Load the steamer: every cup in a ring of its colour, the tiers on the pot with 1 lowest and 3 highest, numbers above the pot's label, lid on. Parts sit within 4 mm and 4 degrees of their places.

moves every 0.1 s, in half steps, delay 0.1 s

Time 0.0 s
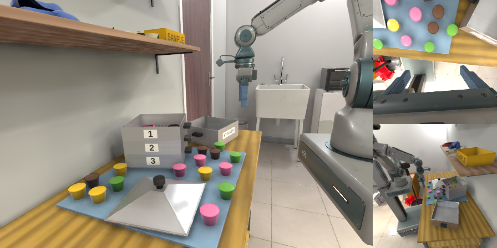C516 R552537442500600500520500598110e627438420

hold
R500498500
R499492502502504501500
R498482503503510502500
R498470506505516506500
R497458508507522507500
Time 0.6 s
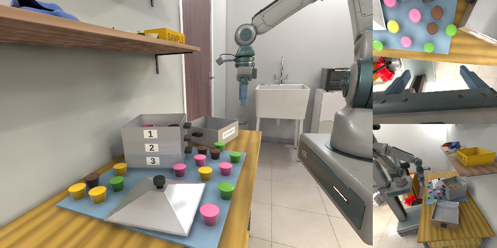C516 R552535443499600501523499597110e627437418

R495448507509528508500
R492442504510534510500e499464431
R491438503509538511500e491460421
R487438501509542511500e481460414
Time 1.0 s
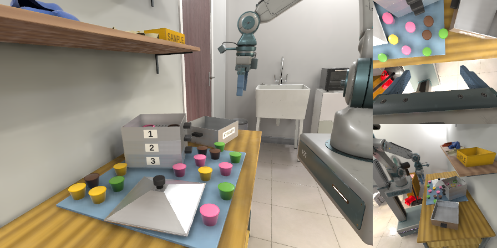C516 R551525444494599508541495591110e628431407

R481442499509544511500e471462412
R476450496510546510500e457466412
R471462492510546510500e444470415
R466476493509546508500e431478421
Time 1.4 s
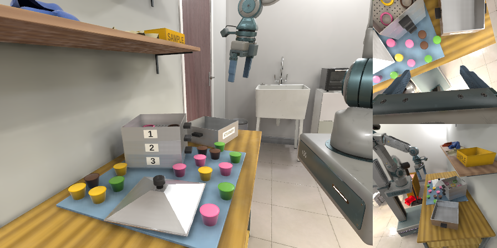C516 R547513444490598518568494573110e622424389

R463490494504546508500e420484430
R459506496503546507500e411492443
R460524499501546506500
R462540503498544503500e404506473
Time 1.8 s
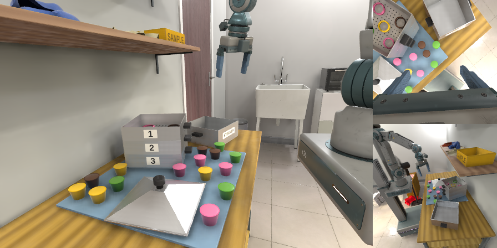C516 R540510443492596525588495547110e606420375

R463550504495542504500e405512486
R471558507493540503500e411516499
R474562506493538503500e421518509
R480562508493534503500e431520515
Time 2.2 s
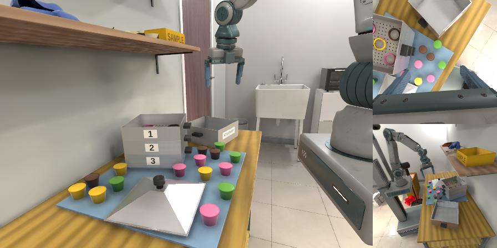C516 R532520443497597524598498518110e586422371

R485560507493530503500e440522520
R491552506494526501500e452520520
R495542504494520501500e463516518
R495532504494514501500e475512515
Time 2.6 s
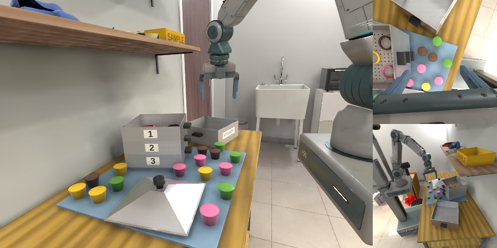C516 R529533445501598520600500495110e573427375

R497518501497508501500
R500508500
hold
hold
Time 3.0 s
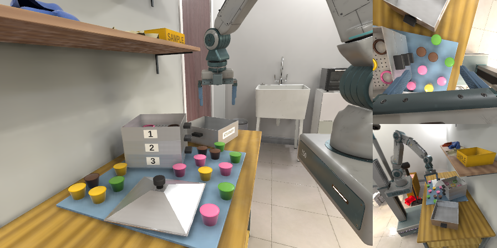C516 R528537445502598517599500488110e569428377

hold
R477504506
R453510511
R426516519
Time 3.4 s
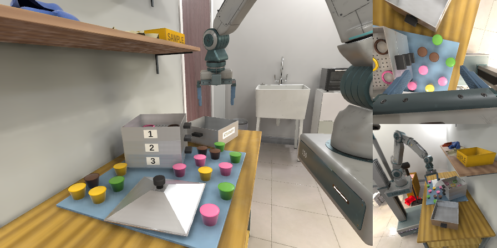C516 R526538446502598517599500488110e568429377

R411518523500500500460
R404524523499500502460
R405530522499500502466
R424534518
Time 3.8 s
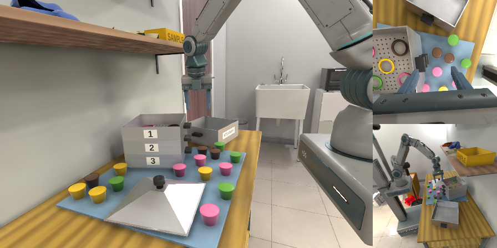C516 R507542451502599517599500488069e554437381

R450534512
R475522507
hold
R500500500
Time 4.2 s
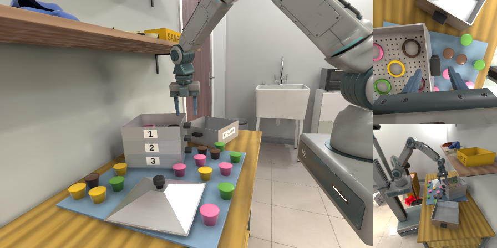C516 R498548453502599517599500488058e545445385

hold
R500504500
R500522500
R502542501
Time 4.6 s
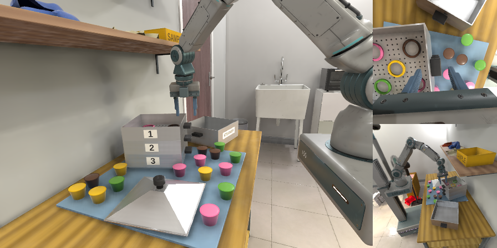C516 R498548453502599517599500488058e545445385

R502554501
R502552501
R500542500
R499530497
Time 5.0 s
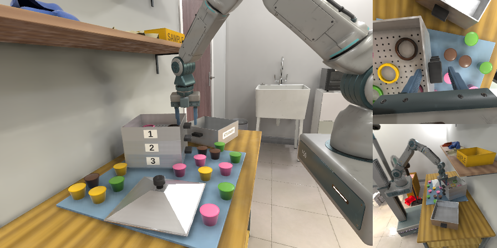C516 R498559453502599517599500488058e542449387

R500514500
hold
hold
R500500500500500500460
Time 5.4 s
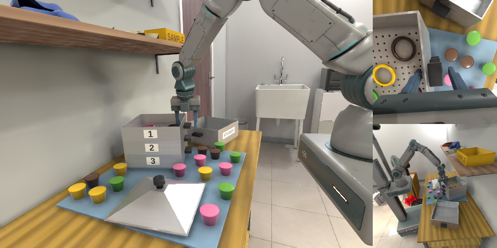C516 R498562453502599517599500488058e540451387

R500500500500500500460
R500500500500500500460
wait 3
R502480501
R505460506
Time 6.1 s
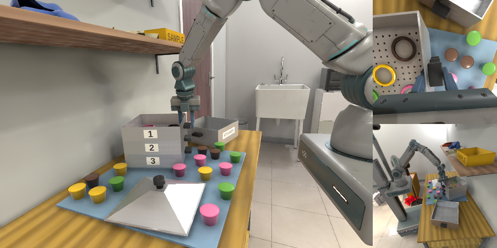C516 R498562453502599517599500488033e540451387

R523454530501494503500
R545458558501486506500
R560468585501480506500
R562476594502474504500
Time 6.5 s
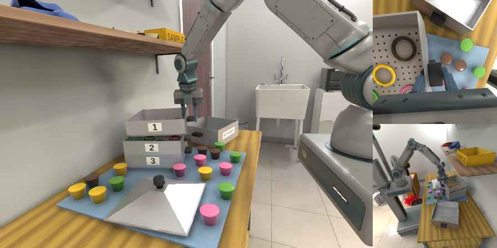C516 R503554459503599517600498493033e545447390

R561484595502472504500
R559486597501472506500
R559488597500474507500
R557492597501474506500
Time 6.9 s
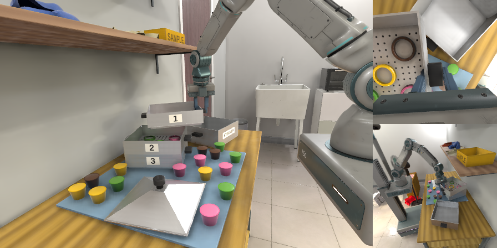C516 R517551479499599517599499514033e553446403

R553496595501472506500
R553498595499470504500
R553498595499472504500
R550502593499472504500
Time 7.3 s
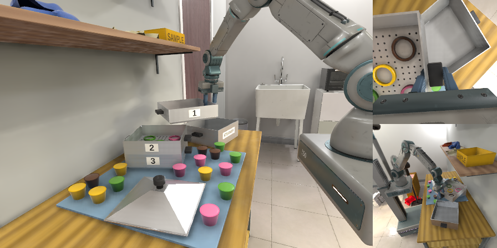C516 R529550498494598516594500535033e561449418

R547506591499472504500
R547512591499472504500
R545518590499472504500
R540522586501470503500
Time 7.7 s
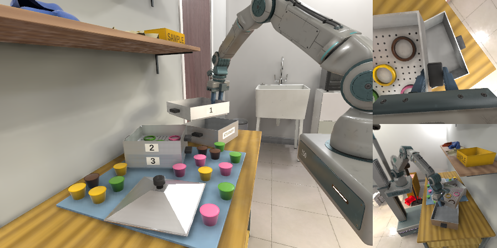C516 R539552518491599514584500554033e569458432

R536530581501470503500
R532536573499472504500
R522538556499478504500
R513534538499484504500
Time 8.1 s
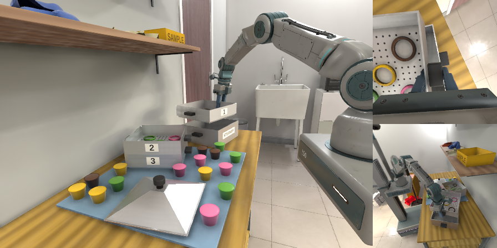C516 R547559535488598512570500572033e576474446

R503520517499492502500
hold
R499496497498500503500
hold
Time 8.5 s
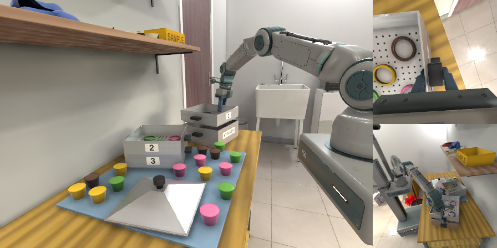C516 R549564540487598512564499577033e578482451

R499496497496498502500
R498496499494498501500
hold
hold
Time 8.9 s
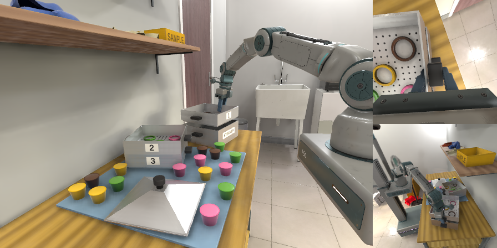C516 R549564540487598511563500577033e578482451

R501496496
hold
R499502497
R503514499497498501500
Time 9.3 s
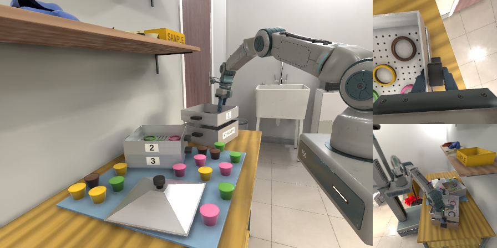C516 R549564540487599511564500577033e578482451

R503522499
R501520498497498501500
R499514497
R499510497
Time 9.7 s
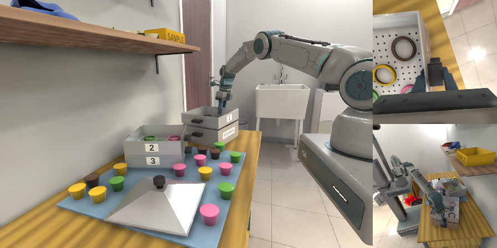C516 R550568540488599511563499578033e578485452

R499504497
hold
hold
R499498497497500501500
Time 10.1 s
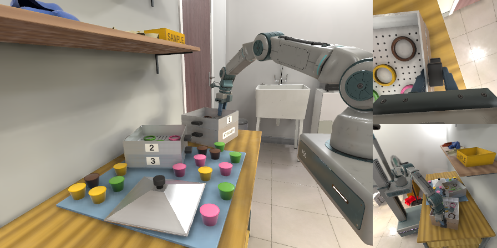C516 R550570540488599511563499578033e578486452

hold
R501500498501500498525
hold
hold
hold
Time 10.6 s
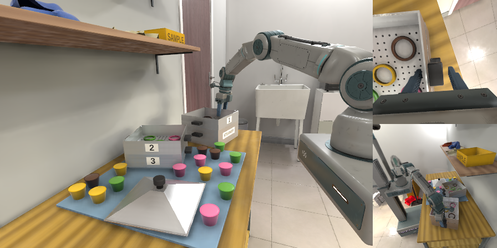C516 R550570540489599512563498578058e577485452

R500490500
R498470499
R501444496
R506426492
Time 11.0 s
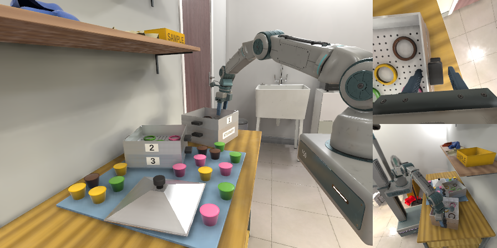C516 R549567540488599511563498578058e577484451

R510428471
R521450434499500502500
R523474404
R519488392
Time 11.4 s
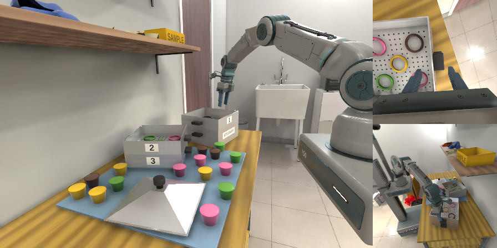C516 R552555534488599511563499578058e579470445

R509498389498502499505
R502506387
R497510388
R490514391499500502500
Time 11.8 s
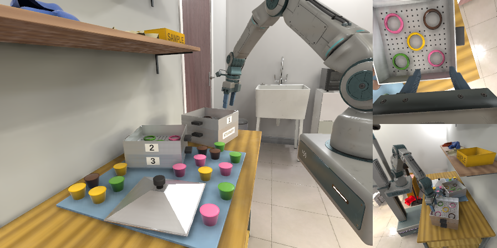C516 R554553511488599512563499577063e580451431

R483520394
R478524395
R471526397498502499500
R466530401
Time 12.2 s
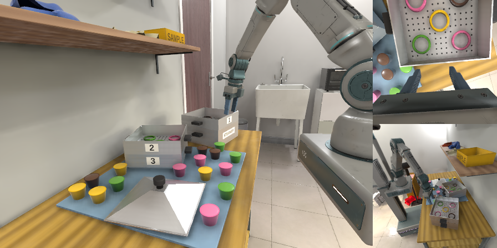C516 R550557489487598511564499577063e580441420

R461534402
R457538407
R451542413499502502500
R446546416
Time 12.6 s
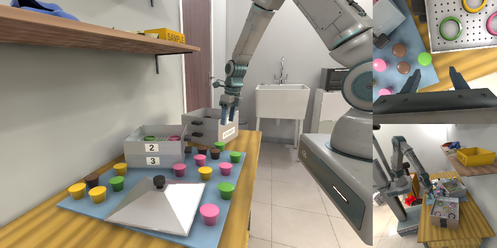C516 R542564469487599511564499577063e575438412

R446548424
R446550434
R452550450
R462544467500502500500
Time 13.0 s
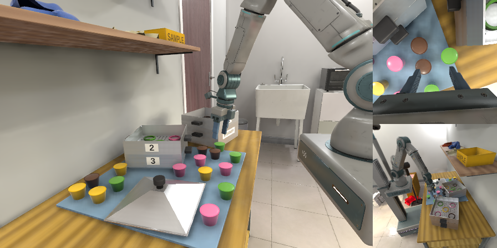C516 R531574453487598511565500576063e565441409

R476530481
R491514492
hold
R502500501
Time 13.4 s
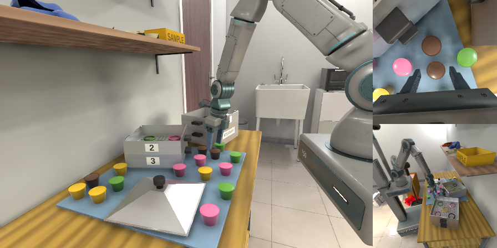C516 R525581449487598511566500575063e559445409

hold
R502512501
R504536501
R504548501
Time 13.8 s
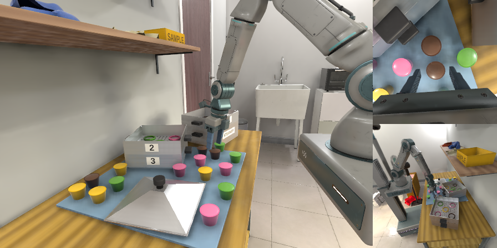C516 R525582449487598511566500575063e559446410

R502542501
R500526500
hold
hold
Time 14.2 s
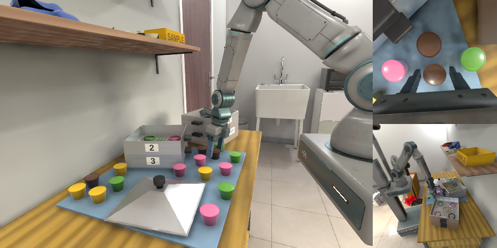C516 R526590449487599511566500575063e556451415

hold
R500500500500500500483
R500500500
hold
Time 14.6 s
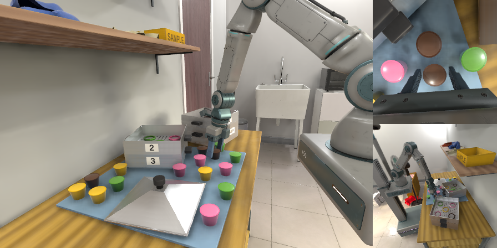C516 R526590449487598511566500575047e556452416

hold
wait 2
R500478500
R503452502
R519428511500504500500
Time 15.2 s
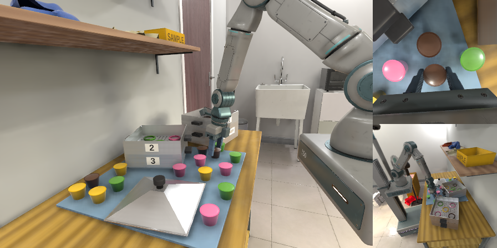C516 R526587449487598511566500575047e556451415

R536418522500508500500
R548414540500514500500
R554414552500520500500
R552418565500522500500
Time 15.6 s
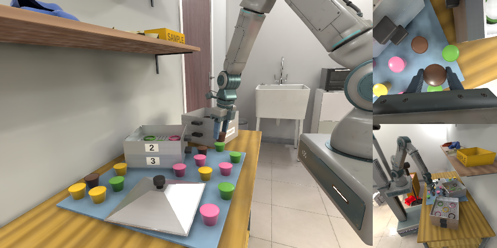C516 R533571455487598512571500571047e565440408

R545422575500522500500
R535430587500522500500
R526440596500522500500e503502509
R513450604501520498500e487516525
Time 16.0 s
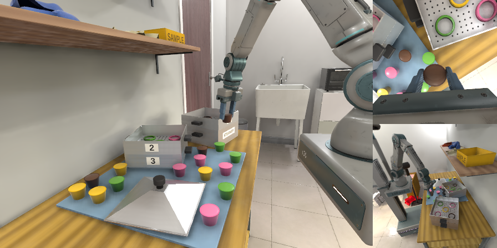C516 R542555470489598514581501558047e574435405

R500462609501520498500
R488476613500522500500
R479486614500522500500
R470496613500522500500
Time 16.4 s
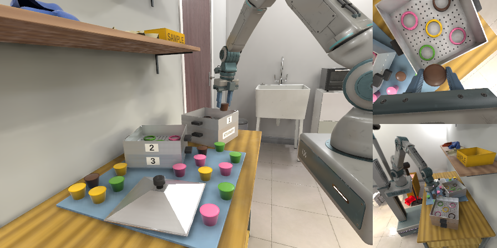C516 R542548493492599515589501545047e570440412

R463504613500522500500
R460510611502522501500
R458514610503520499500
R457516604503520499500
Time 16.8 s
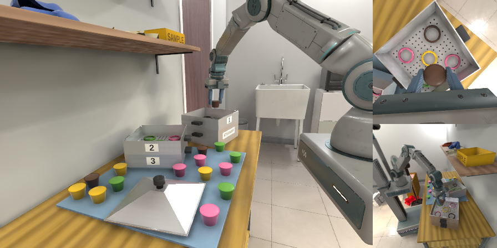C516 R536549516495599516595500531047e563456427

R462518598502520501500
R473518578502518501500
R485516557502514501500
R491510530
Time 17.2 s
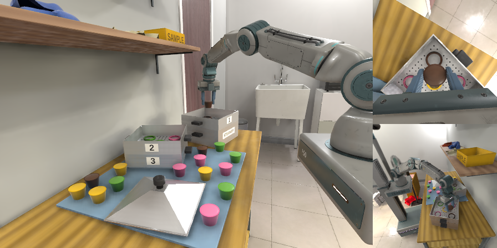C516 R529553534497599516598500518047e560479441

hold
R499498502
hold
R499504502
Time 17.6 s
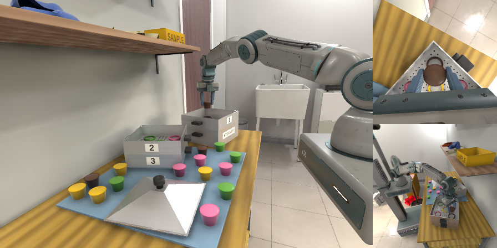C516 R529554537497599517599500516047e561487445

R498526503
R496550502
R497564501
R499562502
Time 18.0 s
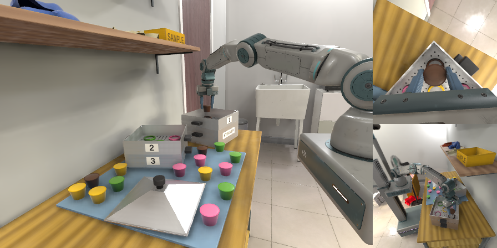C516 R528560537497599517599500516047e561490446

R500544500
R500526500500500500516
hold
R500502500
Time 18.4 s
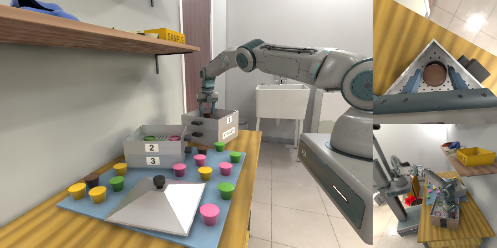C516 R528569537497599517599500516063e560494446

hold
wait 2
R500476500
R502452497
R505432479
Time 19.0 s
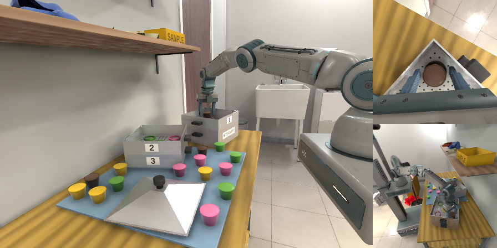C516 R528568537497599517599500516063e560494446

R509432455498500499500
R512444423496500499500
R518468396494500498500
R521486381494500498500
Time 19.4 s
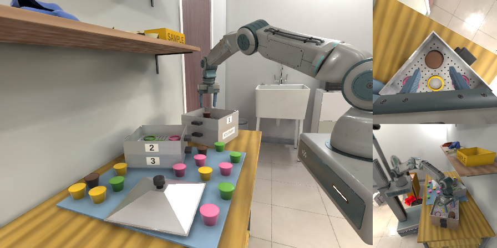C516 R530555529497599516599500516063e559476439

R523494379494500498500
R524502381494500498500
R524508381494500498500
R523512379494502498500
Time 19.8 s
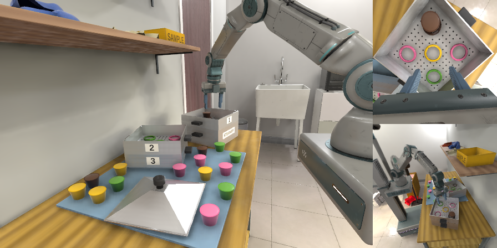C516 R534553505498599513599500516063e559455423

R521516381494502498500e506450436
R523524382492500497500
R522530384492500497500
R522534387494500498500
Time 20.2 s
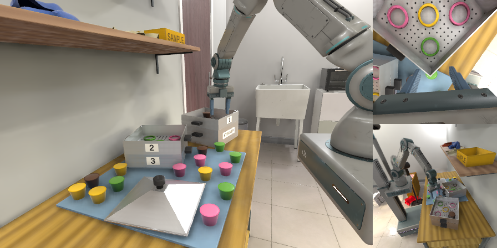C516 R538556480498600509599500515063e561444409

R523540389494500498500
R521548393494500498500
R519556399494500498500
R517562405493500500500
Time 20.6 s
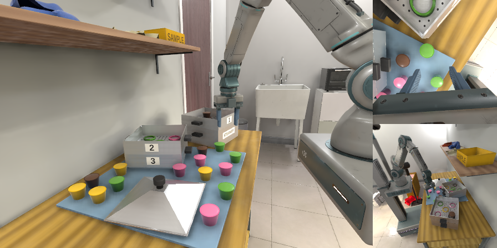C516 R542565457499600505599500515063e562438401

R515564418494500498500
R512558440496500499500
R507548461496500499500
R505528482
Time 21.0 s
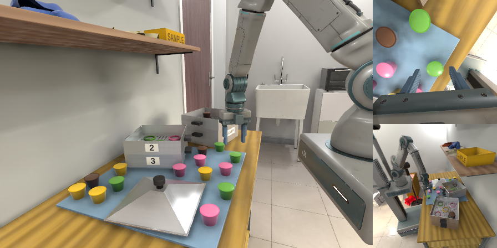C516 R544577440500600501599500516063e560440402

R502510494
hold
R500500500
R499504502
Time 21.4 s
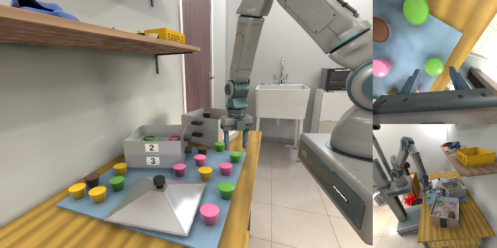C516 R545581438500600500599500515063e559442404

R497524501
R497544501
R497546501
R500534500
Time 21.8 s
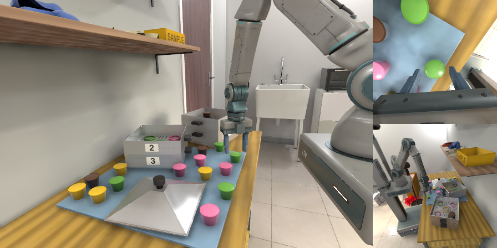C516 R545586438500600500599500515063e557445408

R501516498
R500506500
hold
R500500500500500500483
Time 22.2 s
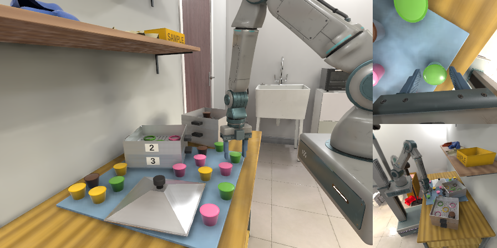C516 R545590438500600500599500515063e556448411

hold
hold
hold
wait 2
R500476500
